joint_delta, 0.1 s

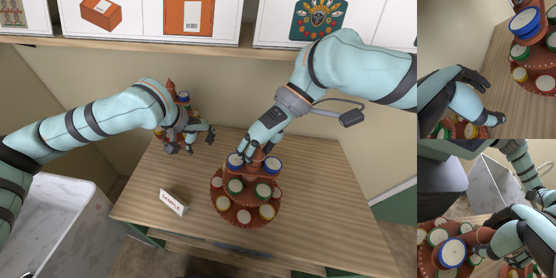R joints 96 65 -63 113 153 -84 -25, 404 -83 1006, 0 0 -100, -44 90 0, 22, tips 12 22 105, 18 56 106, 3 56 105. L joints 76 52 -48 120 94 -88 56, 480 48 943, 0 0 -100, -64 77 0, 49, tips 13 -8 104, 18 -70 105, 4 -70 105. Torso joints 175. Base. Camera 193 5 1290, 67 5 -74, 6 -100 -1

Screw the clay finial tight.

R510552486570384621650485t501508498i499493498m500499500 L500500500500500500500501t500500500i500500500m500500500 B500500500
